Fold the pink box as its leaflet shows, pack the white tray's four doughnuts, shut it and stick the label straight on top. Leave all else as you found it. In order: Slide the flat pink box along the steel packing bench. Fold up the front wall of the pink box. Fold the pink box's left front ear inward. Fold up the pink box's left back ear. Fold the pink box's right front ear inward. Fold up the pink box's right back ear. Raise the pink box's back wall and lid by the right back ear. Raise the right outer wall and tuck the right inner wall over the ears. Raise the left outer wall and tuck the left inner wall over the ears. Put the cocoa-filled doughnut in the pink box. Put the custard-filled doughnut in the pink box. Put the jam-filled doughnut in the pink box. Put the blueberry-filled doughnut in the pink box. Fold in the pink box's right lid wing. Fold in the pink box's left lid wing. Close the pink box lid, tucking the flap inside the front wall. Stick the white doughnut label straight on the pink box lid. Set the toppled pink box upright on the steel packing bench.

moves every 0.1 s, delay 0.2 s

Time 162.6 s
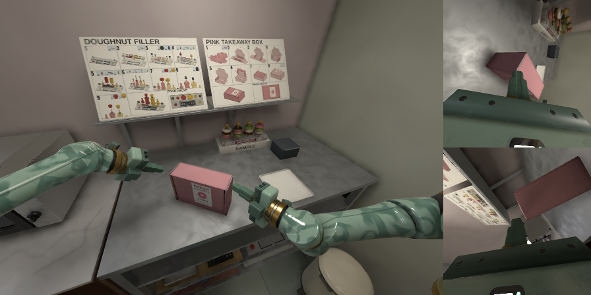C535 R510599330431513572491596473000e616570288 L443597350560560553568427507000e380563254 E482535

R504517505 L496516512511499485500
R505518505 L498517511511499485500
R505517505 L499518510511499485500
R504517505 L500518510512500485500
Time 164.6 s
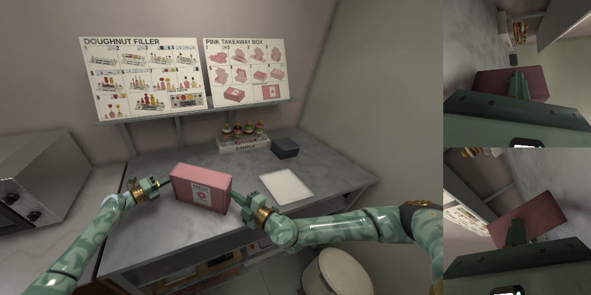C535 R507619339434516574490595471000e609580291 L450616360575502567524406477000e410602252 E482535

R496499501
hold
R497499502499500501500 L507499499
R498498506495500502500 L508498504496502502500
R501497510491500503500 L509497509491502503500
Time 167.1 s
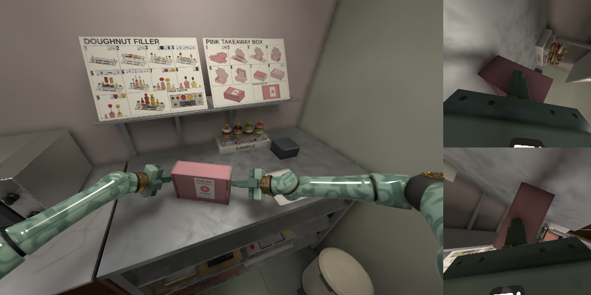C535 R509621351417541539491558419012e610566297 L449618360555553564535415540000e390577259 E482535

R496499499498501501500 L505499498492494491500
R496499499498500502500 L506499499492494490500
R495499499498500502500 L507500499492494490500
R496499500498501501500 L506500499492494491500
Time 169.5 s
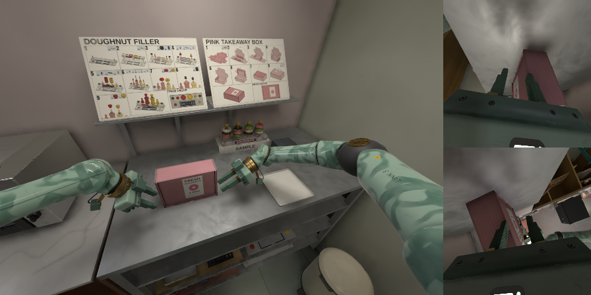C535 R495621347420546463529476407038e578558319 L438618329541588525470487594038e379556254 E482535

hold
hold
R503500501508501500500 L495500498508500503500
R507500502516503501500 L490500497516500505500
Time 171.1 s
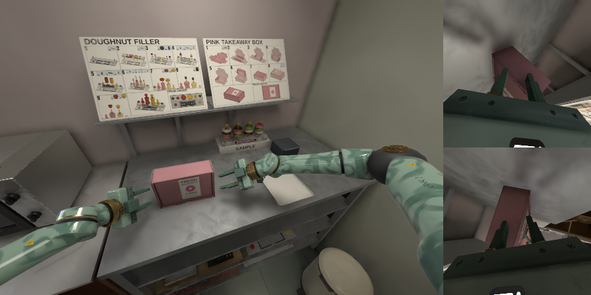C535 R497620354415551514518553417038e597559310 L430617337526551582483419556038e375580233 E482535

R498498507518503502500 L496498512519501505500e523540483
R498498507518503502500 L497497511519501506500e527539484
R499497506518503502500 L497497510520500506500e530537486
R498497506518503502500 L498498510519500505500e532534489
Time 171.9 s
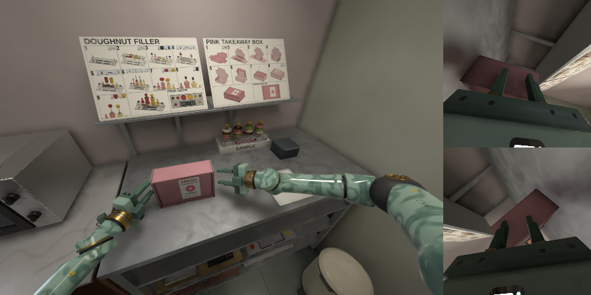C535 R495618360415529544508590458038e600577301 L430616346523503597499400504038e399610222 E482535

R493499500518503503500
R494500499517503502500
R498500499510502501500
hold
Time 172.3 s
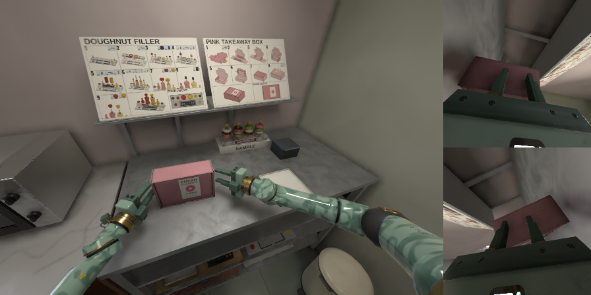C535 R492618361417512554504599484038e595596290 L430616346523501597499400501038e402611222 E482535

hold
hold
hold
R497500499 L503499500
R493500498 L507499501
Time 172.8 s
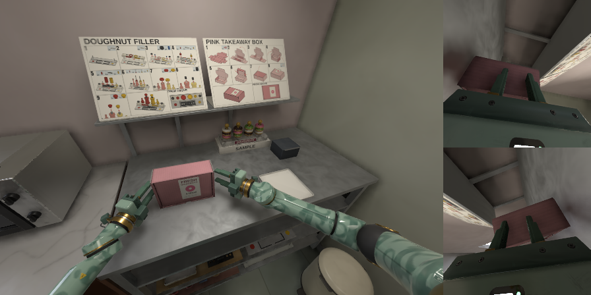C535 R492618361417511555504599486038e593599287 L430616346523501597499400501038e402611222 E482535

R492499498 L509500502
R491499497500500500500 L510500502501500500500
L510499501
hold
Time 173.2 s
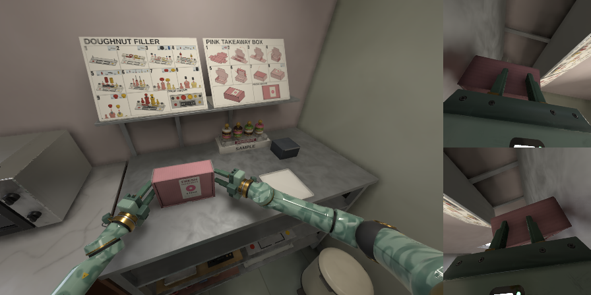C535 R491618361418511556504599487038e594597290 L431616347522501598500400501038e404612222 E482535

L510499501
hold
R491497496499498501500 L510498501499503499500
R491493496493497500500 L509494501493503497500
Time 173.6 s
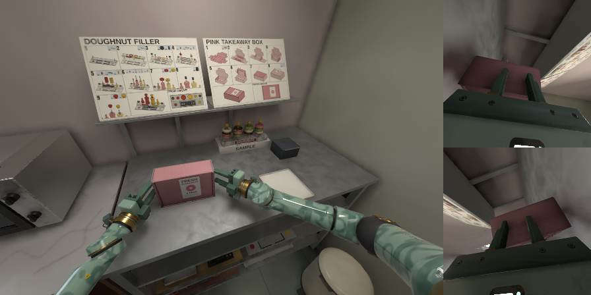C535 R491618361418511557504599487038e594596291 L432616347520501598500400501038e405613222 E482535

R493490496486497498500 L508491500487502496500
R495491498483497496500 L508492500484502495500
R496494498482497496500 L507494499483502494500
R496496498482497496500 L507496499483502494500
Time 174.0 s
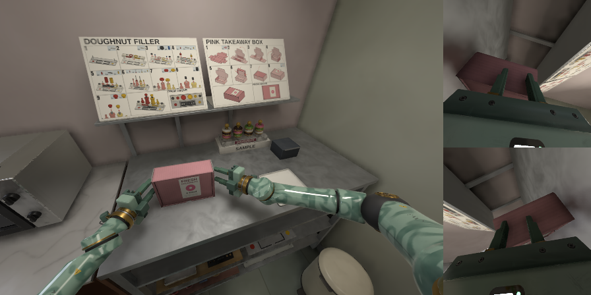C535 R491615361418523553508595471038e597579302 L431614347520516597496402517038e394605226 E482535

R496498499483497496500 L506498499483502495500
R496500499483498496500 L506500500483501495500
R496500499482498496500 L506501500483501494500
R496501499483498495500 L506502499483501494500
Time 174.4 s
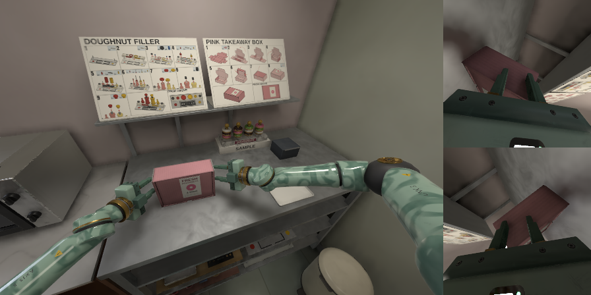C535 R491615361419540544514584448038e595561311 L432613346521538590489409540038e386594233 E482535

R495502499483498495500 L505502499483501494500
R495503498482498495500 L505503499483501494500
R496503498484498496500 L505504499484501494500
R496501498490499498500 L506502499490501496500
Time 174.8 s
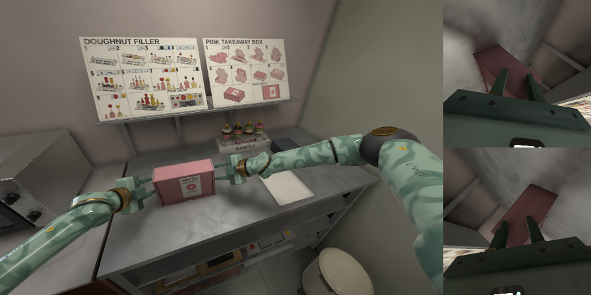C535 R491616362423555530520567429038e587545317 L432614346524557578482423562038e382586240 E482535

hold
R496499498
L505499500
hold
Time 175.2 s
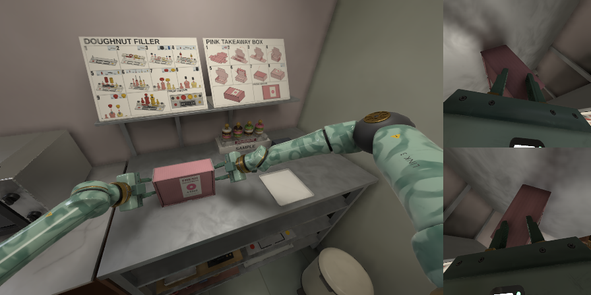C535 R492617362424560525522561423038e584541318 L432615346526563573480429568038e382584242 E482535

hold
R495499498499499500500 L506499501499501499500
R494498502494499499500 L504497506494500497500
R492496507489499498500 L503496510490501495500
R491495510487499497500 L502495513488501495500
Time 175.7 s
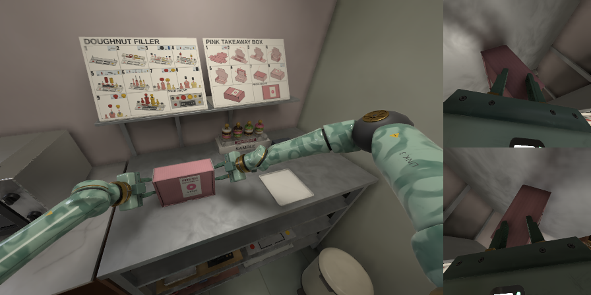C535 R491617363425561523523558421038e581539319 L432615347526566570479433571038e383583244 E482535

R491494510486499497500 L502495513487501495500
R492495509486499498500e473495505 L503496512487501495500
R492496510486500497500e475502505 L503496513487501495500
R491498510486500497500e473507505 L503497514487501495500
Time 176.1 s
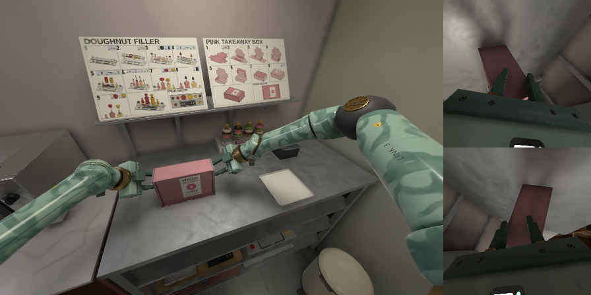C535 R490616369428569508526537411038e570533321 L430613353531578555476451584038e386577254 E482535

R491498509487500498500e475511505 L502498513488500495500
R492498505492500499500e485509502 L504497508493500497500
Re493506502
L507498500500500498500
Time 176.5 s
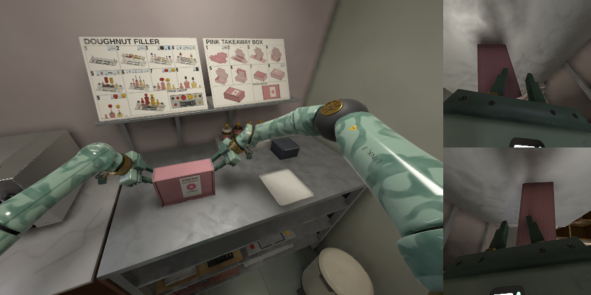C535 R489615372432573498528523407038e561536323 L429613356533584543474464590038e392571262 E482535

hold
R495499497499500502540 L505499501501501498462
R498499498496500506540 L502499500502504497500
R502499499493499510540e510524501 L498499499503506497500
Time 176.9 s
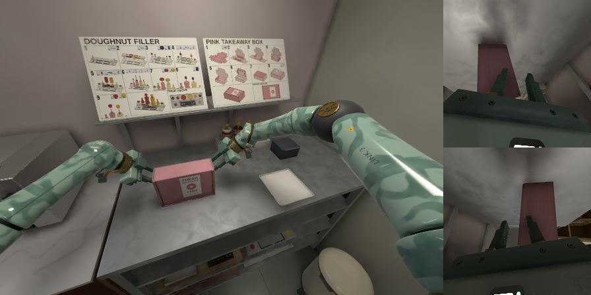C535 R489615373431573498528523407047e561536323 L429613356534584542475465590026e392571263 E482535

R506499501493499512527 L495503500502507498500
R509498501494499512500e513527499 L494506502502507498500
R508497499493499511500e512526497 L496507503503508498500
R507497496493499511500 L497507504503508498500
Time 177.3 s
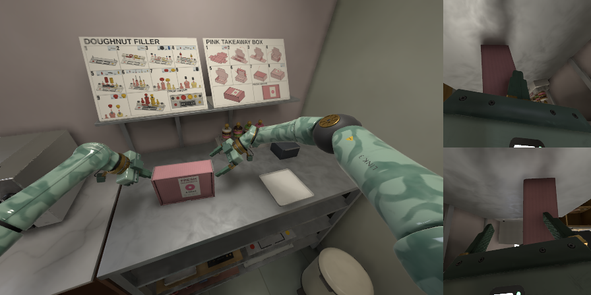C535 R490615373421560490526518405104e566547323 L427614357541581541483462591000e392573262 E482535

R504496493494499511500 L497508505502507499500
R502495492493499511500 L498508504502507499500
R501496492493499511500 L497508504503507498500
R500496491493498511500 L497508504503508498500
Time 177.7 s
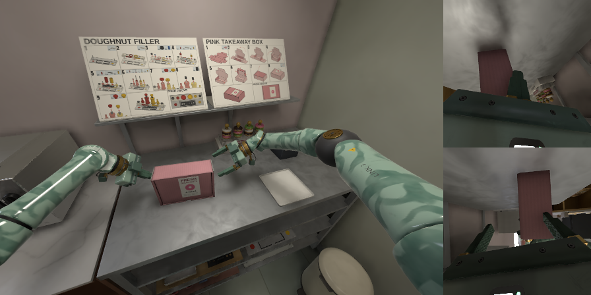C535 R493613370412543482525511404104e569555322 L426618359549578539494459591000e396574265 E482535

R500495491493498511500 L497508505502508499500
R500495492494499511500 L499507505502507499500
R501496492494499511500 L500504502
R501496491493498511500 L500501500501501500500
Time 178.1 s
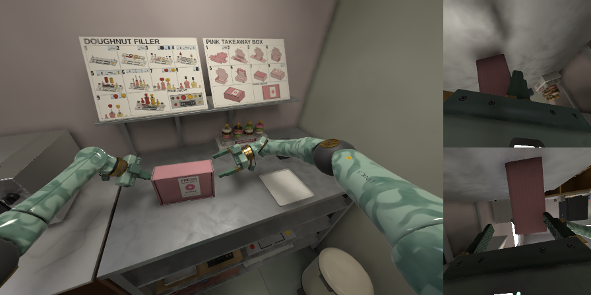C535 R493611367407528478525506403104e569561321 L425621361555576535503456590000e402574269 E482535

R500495491493498511500
R501496492494499510500
R501497495496499507500
hold
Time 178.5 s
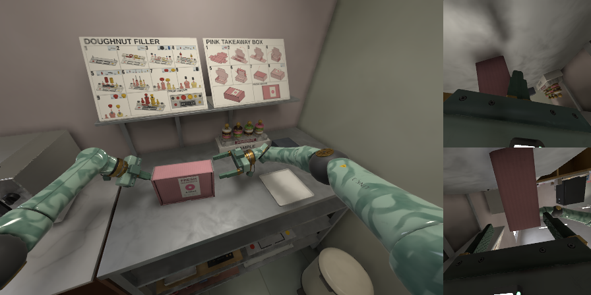C535 R493610363404509474527500404104e568567319 L425622361555576535503456590000e402574270 E482535

hold
hold
L500499499
R500499499 L500498499
Re507498502 Le495503499
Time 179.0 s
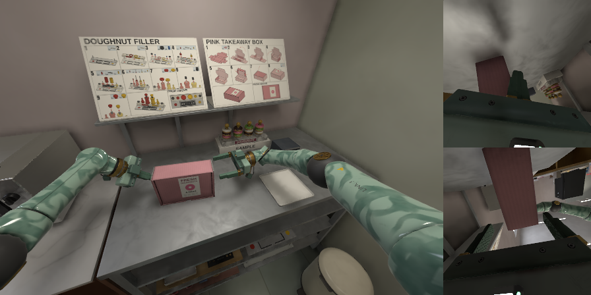C535 R493610363404508473527500404104e567569319 L425622361555576535503456590000e402574270 E482535

Re511499504 Le492507499
R500499500e514500504 L500499500e490511499
Re515501504 Le489512499
R501498499e516503504 L500498499e488514499
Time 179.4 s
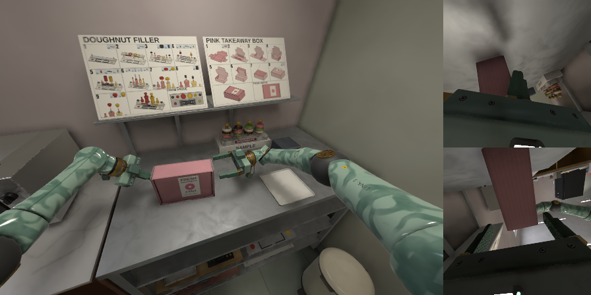C535 R493607362404508473527500404104e571566319 L426619360555576535503456590000e400574268 E482535

Re516504504 Le488515500
Re515505504 Le488515500
Re514506504 Le488515501
Re513506504 L501499499e489515502
